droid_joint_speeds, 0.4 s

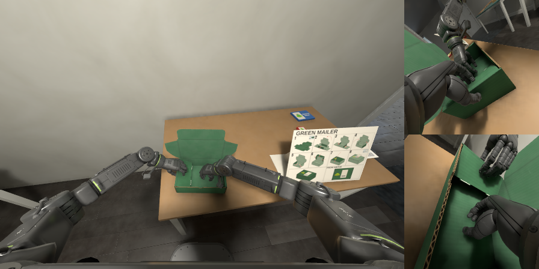R joints 40 28 -76 86 55 -42 -12, 452 -25 16, -2 -5 -100, 42 91 -5, 22, tips 12 22 104, 18 57 105, 3 57 106, -10 57 102, -24 58 92. L joints 33 40 -55 83 100 -56 -76, 451 118 68, -1 -23 -97, -2 97 -23, 30, tips 13 -20 104, 17 -61 105, 3 -64 105, -10 -61 102, -23 -63 91. Torso joints 820. Base. Head 0 47. Camera 129 1 710, 68 0 -73, 0 -100 0

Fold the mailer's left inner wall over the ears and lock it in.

[0.00, 0.00, 0.00, 0.00, 0.00, 0.00, 0.00, 0.64, 0.000, 0.000, 0.000, 0.000, 0.000, 0.000, 0.000, 0.000, 0.000, 0.000, 0.000, 0.000, 0.000, 0.000, 0.000, 0.17, -0.06, -0.20, 0.04, -0.37, -0.08, 0.44, 0.86, -0.001, -0.002, -0.001, 0.000, 0.000, 0.000, 0.000, 0.000, 0.000, 0.000, 0.000, 0.000, 0.000, 0.006, 0.000, 0.000, 0.000, 0.000, 0.000, 0.00, 0.00]
